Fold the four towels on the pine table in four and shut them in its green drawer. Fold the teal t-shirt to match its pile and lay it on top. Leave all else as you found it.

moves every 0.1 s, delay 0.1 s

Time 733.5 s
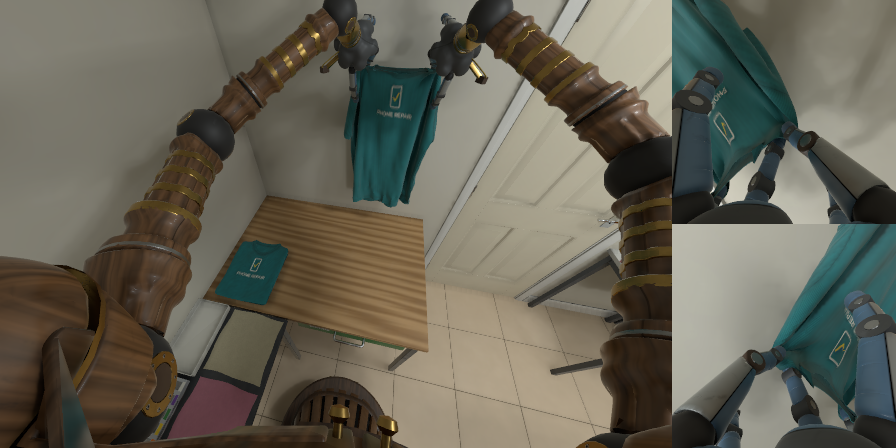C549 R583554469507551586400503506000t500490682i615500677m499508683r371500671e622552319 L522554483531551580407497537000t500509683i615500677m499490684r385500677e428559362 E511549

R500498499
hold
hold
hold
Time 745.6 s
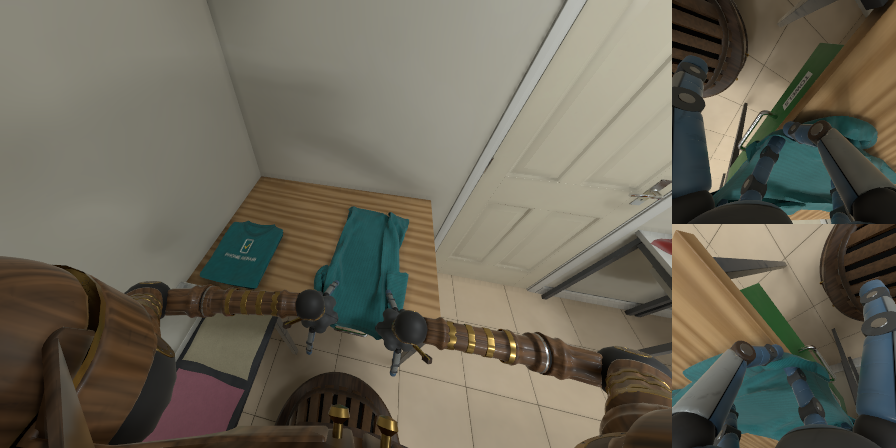C549 R547719310503597524400502506021t500477679i637500665m499518680r363500665e643631263 L486719324509597523408499539016t500519678i638500664m500484678r365500666e376640305 E511549

R500498499t500494499i509500492m501511498r491500492 L499498499t500510500i508500494m500487500r490500492
R501498499t500500499m500503500 Lt500502501m500496500r493500494
Rm500499501 L499499499
Rr497500497 Lt500499500i502500498
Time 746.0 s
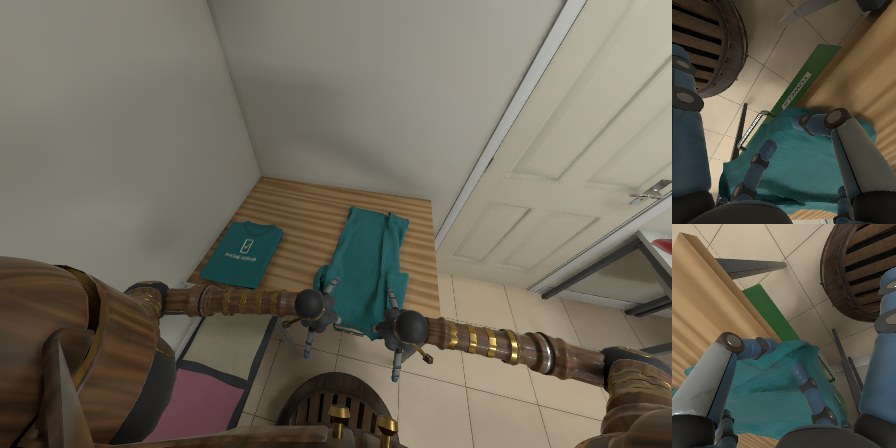C549 R548718310503597524400502506037t500472679i646500657m500529678r357500660e643631262 L485719324509597523408499539038t500529679i644500659m500471679r355500658e376640305 E511549

Lm500501500
hold
Rr496500496
hold
L501500500
R500500499
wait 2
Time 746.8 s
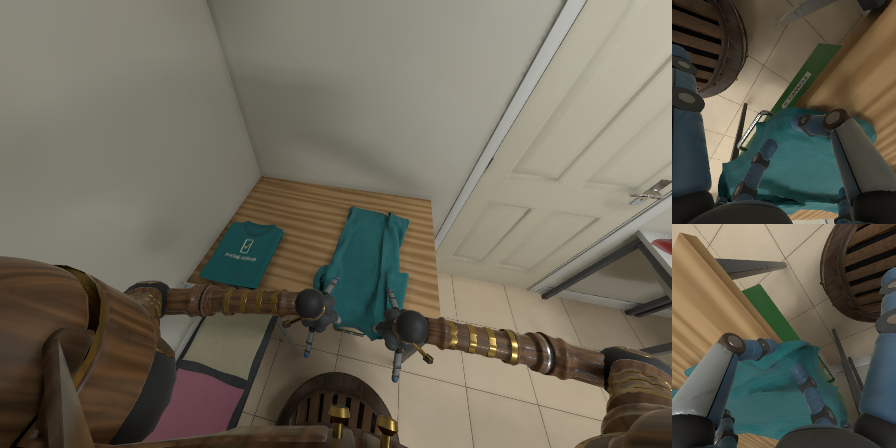C549 R548718310503597524400502506036t500472679i646500657m500528679r357500660e643631262 L486719325509597523408499539037t500528679i644500659m500472679r354500657e376640305 E511549

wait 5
R502494498499500501500 L498494499499500501500e500501499
R505489497498500501500 L495489499498499501500
R507483496497500500500 L492483498498499501500
R508479496497501500500 L490479499497499502500
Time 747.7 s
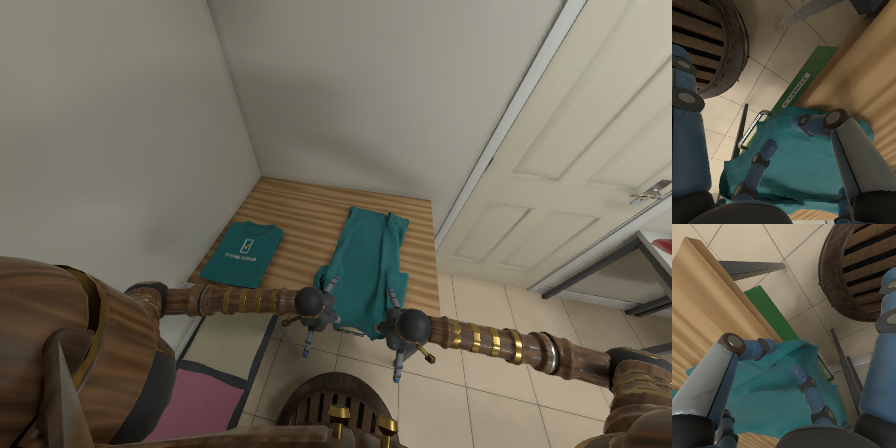C549 R549715309502597522400501506036t500472679i646500657m500528679r357500660e645628262 L484716324508597521408499538037t500528679i644500659m500472679r354500657e374639305 E511549

R510479499496502500500 L490479502496498502500
R511481503496503500500 L491481506496496501500
R511484509497507501500 L492484512497492501500
R512486513497511501500 L493487516497489500500
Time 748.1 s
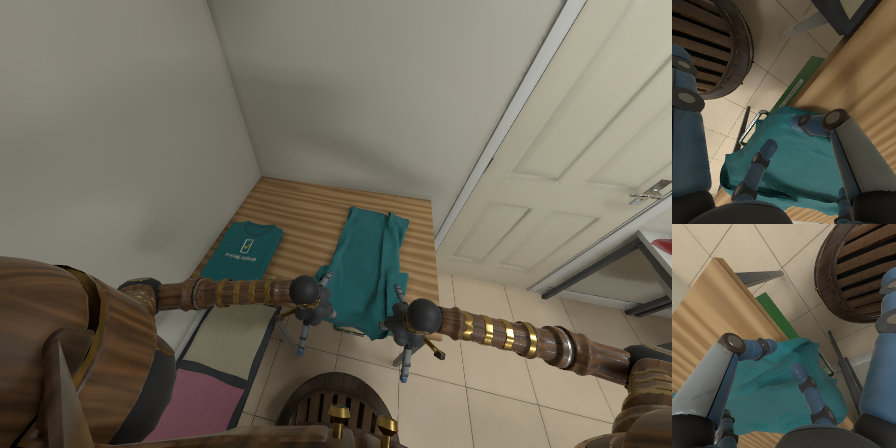C549 R554707310502599517400501510036t500472679i646500657m500528679r357500660e649624261 L480707326505599516406499534037t500528679i644500659m500472679r354500657e373637306 E511549

R513488517498513501500 L494489519497487500500e504508494
R512490519498513502500 L495489522498487500500
R512490520498513502500 L496490522498487499500
R512490520498513501500 L495490522498487499500
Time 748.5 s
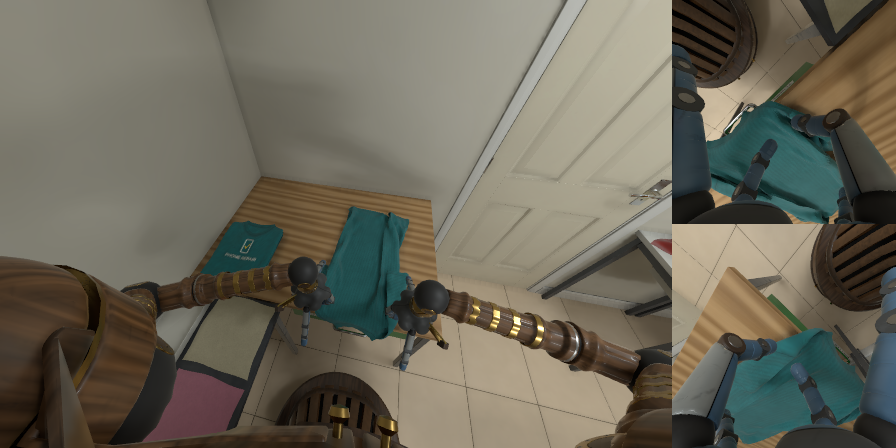C549 R559702317503599512404499529036t500472679i646500657m500528679r357500660e649624259 L477702335503599513401501515037t500528679i644500659m500472679r354500657e374640304 E511549

R512490520498512501500 L494490522498488500500
R513490520498512501500 L495490523498488500500
R512491520498513502500 L496491522497487500500
R511492521498513502500 L497492521497487499500
